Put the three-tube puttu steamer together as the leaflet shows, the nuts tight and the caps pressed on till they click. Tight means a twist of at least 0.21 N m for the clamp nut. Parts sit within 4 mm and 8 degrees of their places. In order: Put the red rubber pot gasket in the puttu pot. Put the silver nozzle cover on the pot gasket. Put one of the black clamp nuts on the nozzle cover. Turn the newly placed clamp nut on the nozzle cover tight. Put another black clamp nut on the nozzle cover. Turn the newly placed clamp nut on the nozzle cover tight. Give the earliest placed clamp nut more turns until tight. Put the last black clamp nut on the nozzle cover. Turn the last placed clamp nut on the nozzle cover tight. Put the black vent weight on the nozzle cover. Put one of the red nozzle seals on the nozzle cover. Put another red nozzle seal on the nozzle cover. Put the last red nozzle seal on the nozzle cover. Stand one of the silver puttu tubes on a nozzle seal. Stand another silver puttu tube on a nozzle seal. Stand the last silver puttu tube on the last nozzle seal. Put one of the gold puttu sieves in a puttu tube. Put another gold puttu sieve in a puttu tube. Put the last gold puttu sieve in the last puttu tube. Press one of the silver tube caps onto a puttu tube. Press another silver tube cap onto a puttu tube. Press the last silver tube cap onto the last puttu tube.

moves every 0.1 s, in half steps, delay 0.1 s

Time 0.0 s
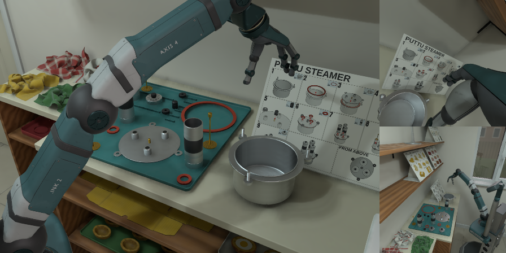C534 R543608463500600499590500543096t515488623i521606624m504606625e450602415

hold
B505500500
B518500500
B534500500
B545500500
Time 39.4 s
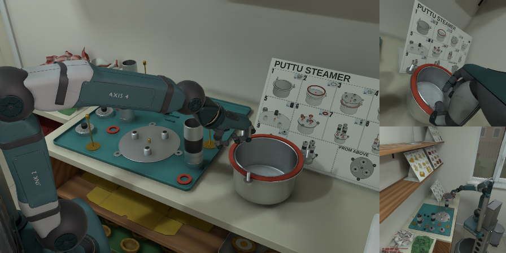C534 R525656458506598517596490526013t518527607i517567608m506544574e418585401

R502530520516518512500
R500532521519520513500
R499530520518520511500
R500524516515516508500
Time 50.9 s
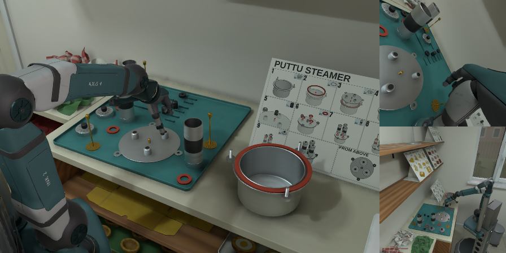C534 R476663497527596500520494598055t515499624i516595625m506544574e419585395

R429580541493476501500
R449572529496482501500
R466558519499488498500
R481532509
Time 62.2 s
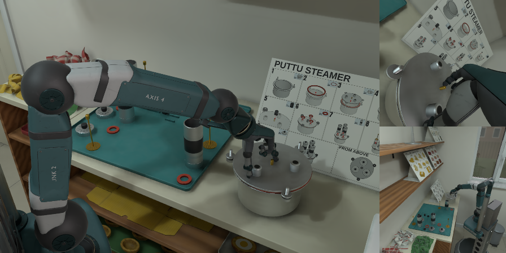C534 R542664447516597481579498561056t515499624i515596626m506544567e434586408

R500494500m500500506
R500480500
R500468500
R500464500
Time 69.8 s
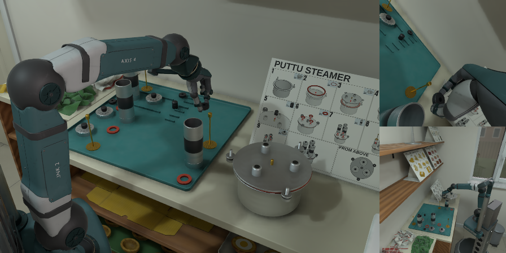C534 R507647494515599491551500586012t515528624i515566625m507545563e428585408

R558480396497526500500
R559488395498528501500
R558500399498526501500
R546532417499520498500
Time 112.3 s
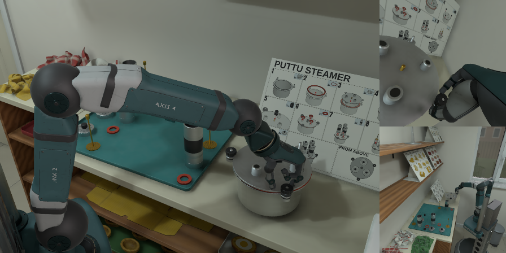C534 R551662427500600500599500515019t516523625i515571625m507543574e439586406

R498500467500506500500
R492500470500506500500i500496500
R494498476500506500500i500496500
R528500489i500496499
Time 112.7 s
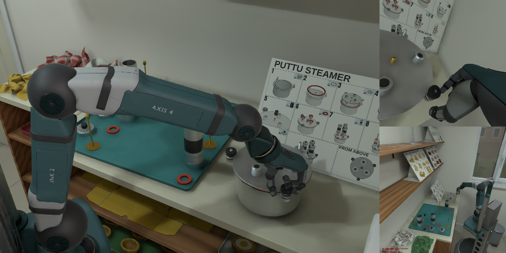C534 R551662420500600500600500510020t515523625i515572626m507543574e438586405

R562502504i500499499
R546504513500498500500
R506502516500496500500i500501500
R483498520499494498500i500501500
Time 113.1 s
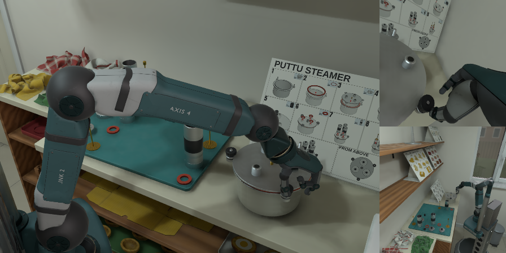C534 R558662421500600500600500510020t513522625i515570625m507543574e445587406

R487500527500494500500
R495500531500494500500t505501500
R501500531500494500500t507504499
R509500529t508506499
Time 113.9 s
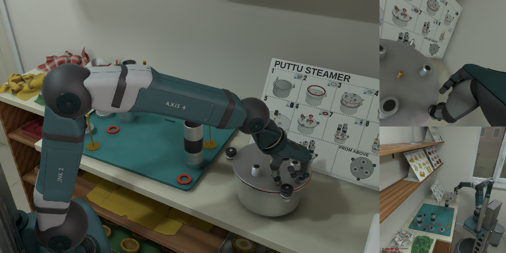C534 R555663430500600500599500517018t519524624i515571625m507543574e443587407

Rt497498500
Rt497497501
hold
hold
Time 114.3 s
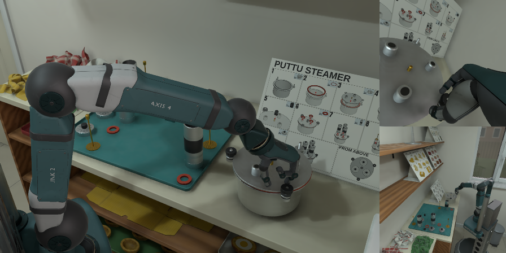C534 R549662429500600500599500517018t516524624i515571625m507543574e437586406

hold
R509500492498502501500
R515498484498504501500
R517500477500506500500
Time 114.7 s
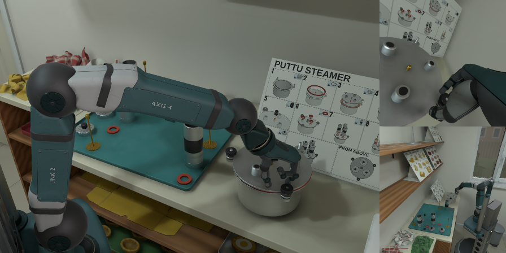C534 R549662428500600500599500516019t515523625i515571625m507543574e437586406

R512500474500506500500
R505500469500506500500
R499500466500506500500i499498500
R491500468500506500500i499497500
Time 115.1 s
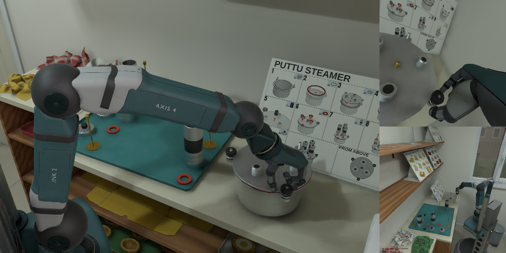C534 R552662424500600500599500513021t515523625i516574626m507543574e439586406

R489498472500506500500i500496500
R509500486i500497500
R530502498
R525502502i500500499
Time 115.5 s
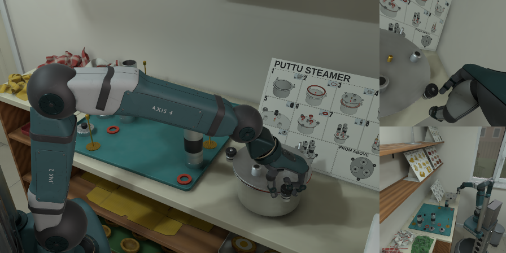C534 R552662420500600500600500509019t515522625i515570626m507543574e438586405

R510500499i500501500
hold
R500500500
R504500502
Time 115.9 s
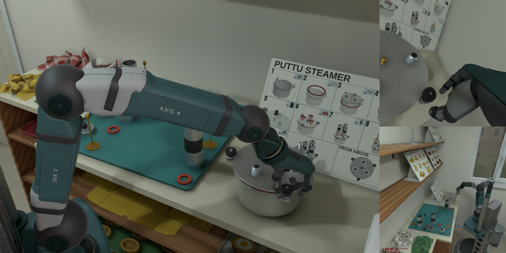C534 R554662420499600500600501509020t515522625i515571625m507543574e441587405

R518500503
R532502506
R518502511500498500500
R495500515499496498500
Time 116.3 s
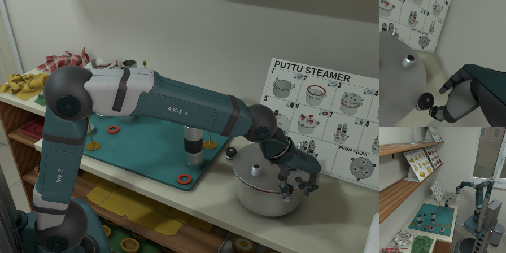C534 R559662421499600500600501509020t515522625i515571626m507543574e445587406

R483498523499494498500
R487500527500494500500t503501500
R495500531500494500500
R501500531500494500500t506503500
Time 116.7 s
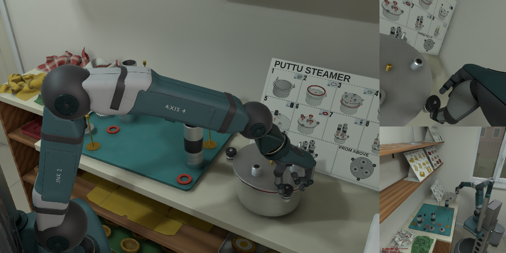C534 R556662425500600500599500514023t511519625i515571626m507543574e443587406

R511500530t506506499
R510500523502496499500t505507499
R474498510t503508499
R438498496t500507499
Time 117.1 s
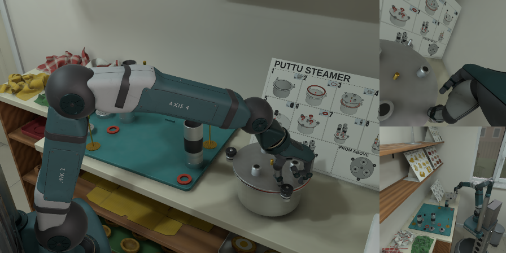C534 R557662430500600500599500517022t517520625i515571626m507543574e445587407

R454496487500502500500t498501500
R494500484501504502500t497498500
R518504479500506503500
R513500473500506500500
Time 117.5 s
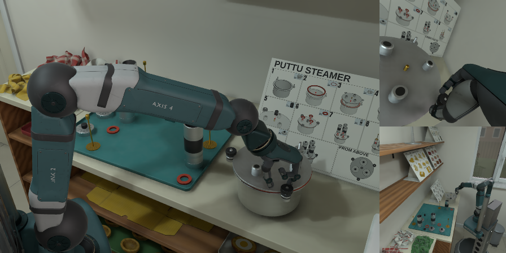C534 R550662428500600500599500516018t516525624i515571626m507543574e438586406

R505498469500506500500
R499500466500506500500
R492500470500506500500i500496499
R493500474500506500500i500495499
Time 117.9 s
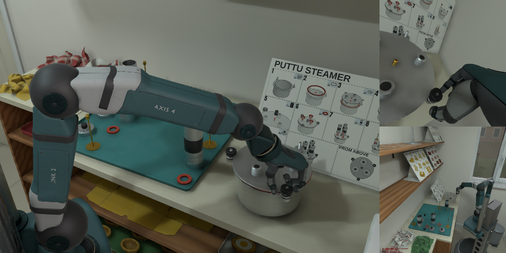C534 R551662422500600500599500511020t515523624i515573626m507543574e439586405

R528500489
R561502502
R546504513500498500500i500501500
R506502516500496500500
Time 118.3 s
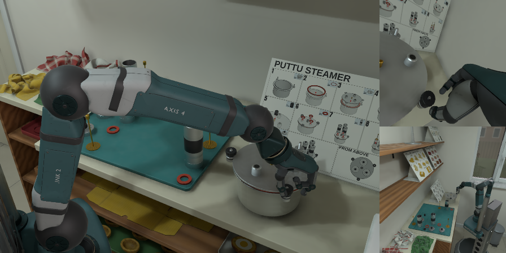C534 R556662420500600500600500509018t515523624i515570625m507543574e443587406

R484498522499494498500
R487500527499494498500
R494500529500494500500t504502500
R501500531500494500500t507504500
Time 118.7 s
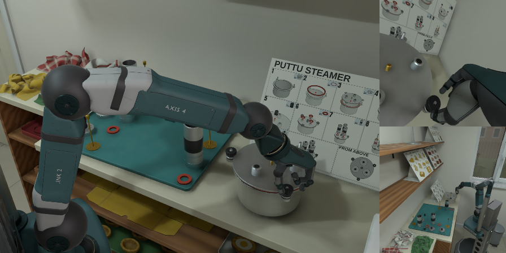C534 R556663424500600500599500513022t511520624i515571625m507543574e443587406

R511500530t507506500
R508500525502496499500t506508500
R472498511
R438498496t500507499
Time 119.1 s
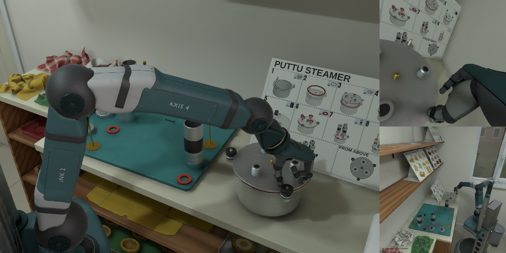C534 R557663430500600500599500517020t518522625i515571625m507543574e445588407

R454496487500502500500t498500500
R495500483t497498500
R518502479500504503500
R513500473500506500500
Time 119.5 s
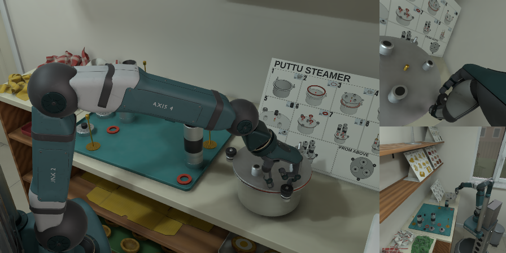C534 R550662428500600500599500516018t516524624i515571625m507543574e438586406

R505498469500508500500t499499500
R498500467500508500500
R492500470500506500500i499496500
R492500475500504500500i500496500
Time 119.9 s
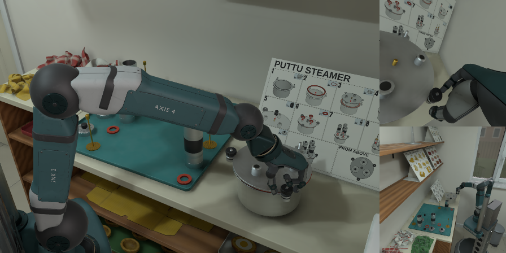C534 R551662422500600500599500511020t515523624i515573625m507543574e439586406

R528500489i500496500
R562502504i500498500
R547504512500498500500i500501500
R506502516
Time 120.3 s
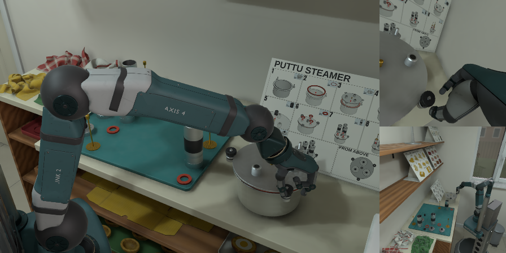C534 R558663421499600500600501510019t515522624i515570626m507543574e443587406

R482498521500496497500
R487500527500494500500t503502500
R497500530500494500500
R501500531500494500500t506504500
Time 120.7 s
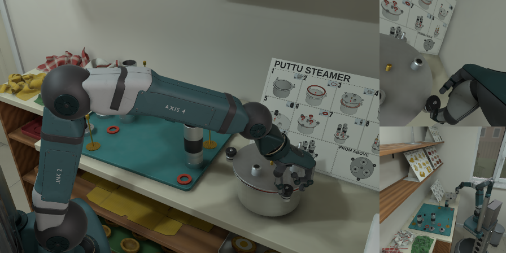C534 R556663425500600500599500513023t511519625i515571625m507543574e443587406

R508500530500494500500
R508500525t505508499
R475500511500498500500t503509499
R441500496t501507499
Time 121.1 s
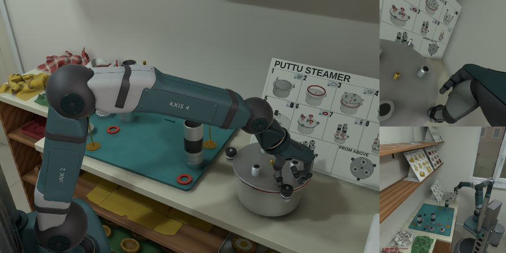C534 R557663430500600500599500517020t517522624i515571625m507543574e445588407

R454496487t498500500
R494498484500504500500t497497500
R517502480501506502500
R513500473500506500500
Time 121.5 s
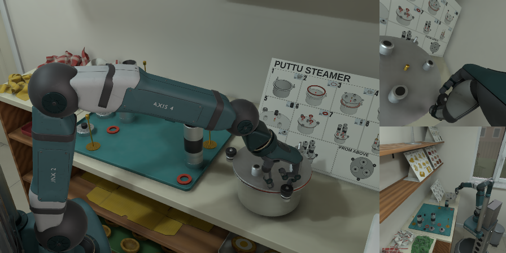C534 R550662428500600500599500516018t516524624i515571626m507543574e438586406

R504498468500506500500
R499500466500506500500
R492500470500506500500i500496499
R490500474500506500500i500495499
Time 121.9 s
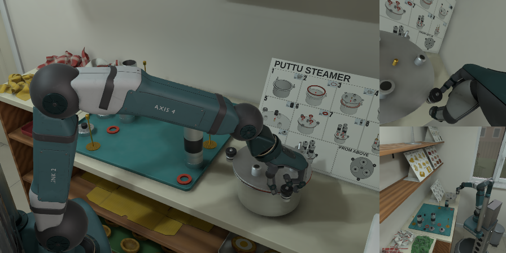C534 R551663422500600500599500511021t515523624i515573626m507543574e439586406

R509500486
R529502496
R525502502i500500501
Ri500501500
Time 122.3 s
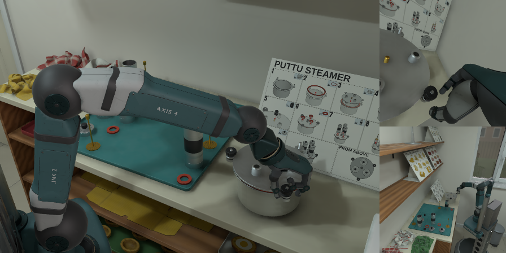C534 R554663420500600500600500509019t515523624i515570625m507543574e440586405

R500498500i500501500
hold
R504502499
R518500503
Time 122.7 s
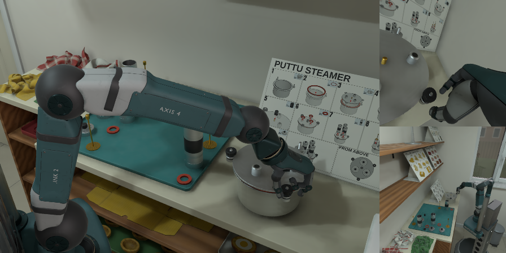C534 R554663420500600500600500509019t515523624i515571625m507543574e441587405

R532500506
R519502513500498500500
R495500515500496500500
R482498521500494500500
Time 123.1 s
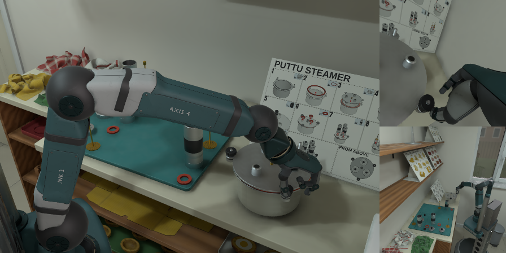C534 R559663421500600500600500510020t513522624i515571625m507543574e445588406

R487500527500494500500t503501500
R497500530500494500500t504502500
R501500531500494500500t506504500
R508500530t507506500
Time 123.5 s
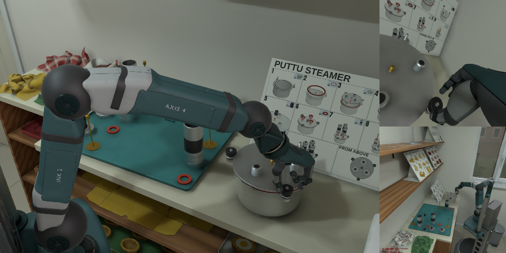C534 R556663426500600500599500515024t512518624i515571625m507543574e444587406

R508500525502496499500t505508500
R474500510t503508499
R439500495t500504500
R454496487500502500500t498499500
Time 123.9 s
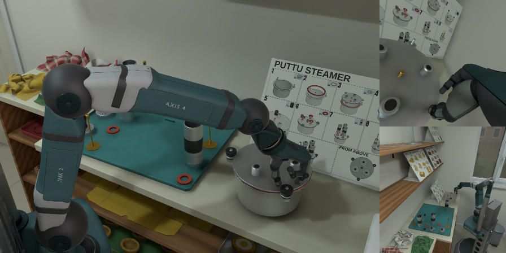C534 R553663430500600500599500517017t518525624i515571625m507543574e443587407

R494498484t497498500
R517502480498504501500t498498500
R513500473500506500500
R506500468500508500500t499499500
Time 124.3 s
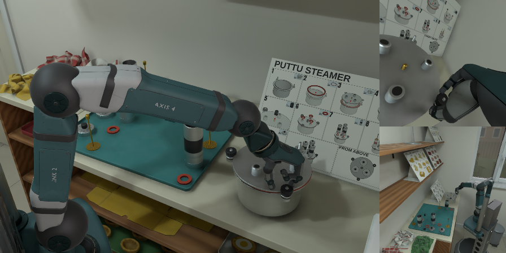C534 R551663427500600500599500515019t516523624i516572625m507543574e438586406

R499500466500508500500
R491500468500506500500i499496500
R493500474500506500500i500495500
R529500488
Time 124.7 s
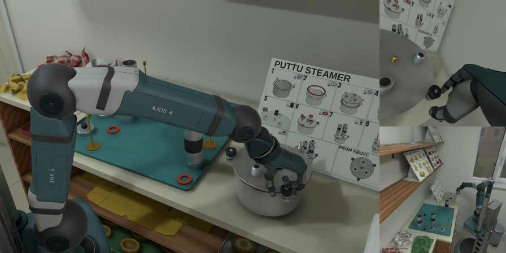C534 R550662421500600500599500510020t515523624i515573626m507543574e438586405

R562504504
R546504513498498501500i500501500
R506500516500496500500
R483496520500494497500
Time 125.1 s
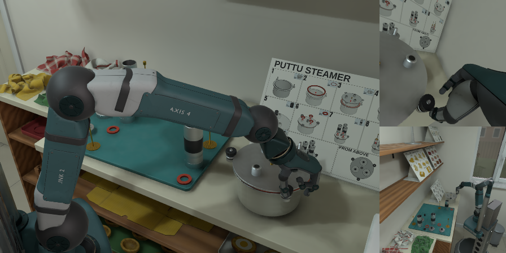C534 R558663421499600500600501510020t514521624i515570626m507543574e445588406

R487500527500494500500t503502500
R495502531500494500500
R501500531500494500500t506504500
R509500529
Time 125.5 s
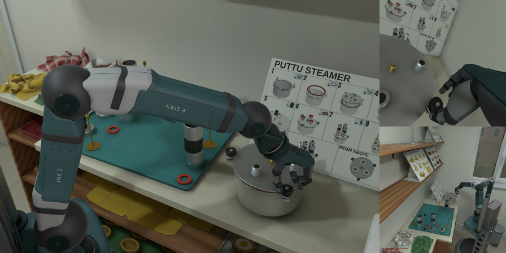C534 R556663427500600500599500515024t512518625i515571626m507543574e443587406

R510500523500496500500t505508500
R475500511t503508499
R439498498t500507499
R454496487502502499500t498500500
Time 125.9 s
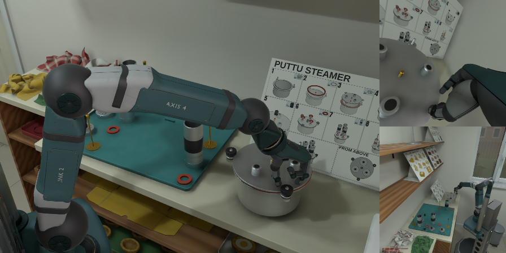C534 R553663430500600500598500518017t518525624i515571626m507543574e443587407

R494498484500504500500t497497500
R518504479500506503500
R513502473500506500500
R504498468500506500500
